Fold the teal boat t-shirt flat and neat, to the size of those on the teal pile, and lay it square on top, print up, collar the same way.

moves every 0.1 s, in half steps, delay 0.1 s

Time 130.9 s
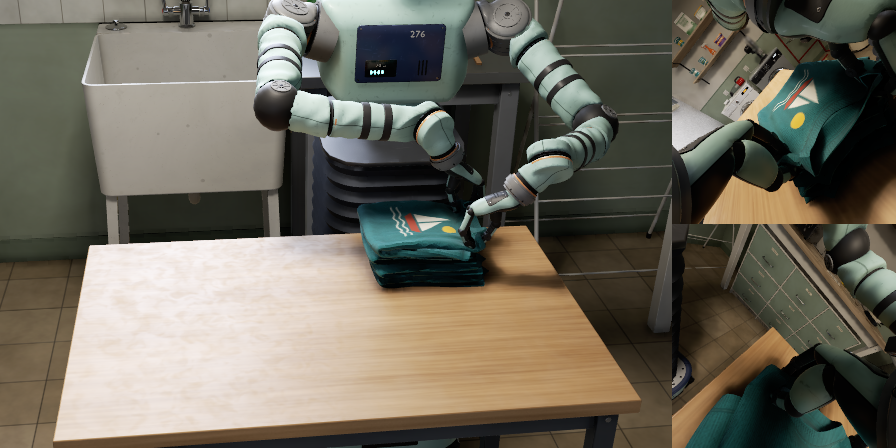C526 R568706691491600499599509513007t513532602i517549604m504553604e478650681 L573706656491600499599509513003t513465601i517451603m503448603e637671720

R500498500i500500501m500499501 Lt500504501
Rt500499500i500499500m500498500 Lt500503501m500499501
Rt500499501m500499500 Lt500503501i500499501
Rt500499501i501500500 Li500498501
Rt500498501 Lt500502501
Lm500499501
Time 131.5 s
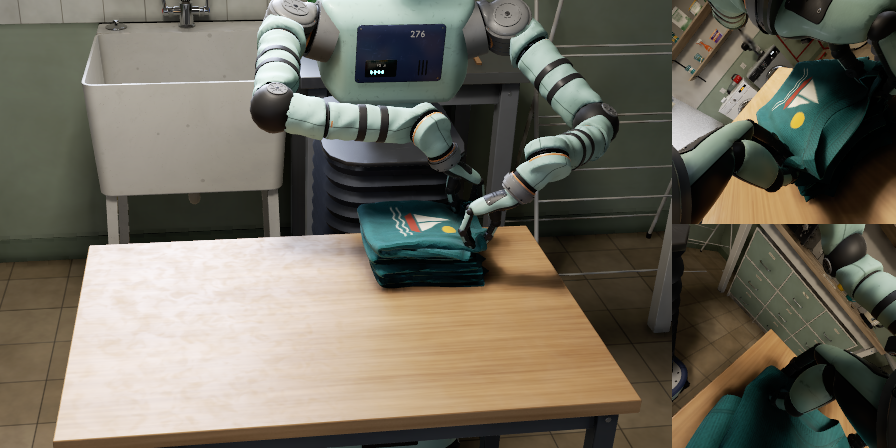C526 R568706691493600500599507513007t513530604i518549605m504551605e477651682 L573706656493600499599507513009t513470604i517451605m503448604e637671719

R496498502i500501500 Lt500501500
R495498501 L496500502i500499501m500501501
Rt500503499i500498499m500499499 L495500501t500497499i500501500m500499500
R495498501t500508498i499494498m500497499 Lt501491498i500504499m500501500
Rt501513495i499491497m500496498 Lt501485495i500507497m500502499
Rm500496499
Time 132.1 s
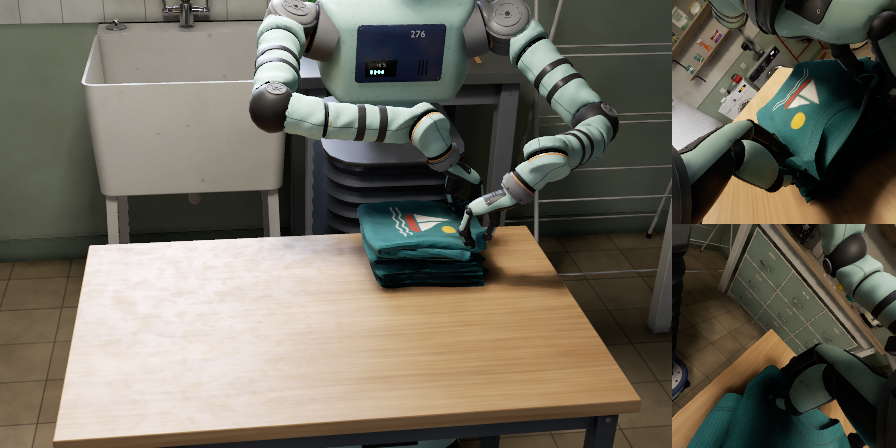C526 R568706691493600500599507513005t513532603i518548604m504550604e476651682 L572706656493600499599507513006t513469604i517452604m503449604e636671719

Ri500494498 Lt501490496i500506497m500502499
R499498502 L499500502t501490496i499507498
Rt502509497i500493498
Rm500498499
Ri499492497 Li500507497m500502500
Rt502510496m500497499 L497500501t501489496
hold
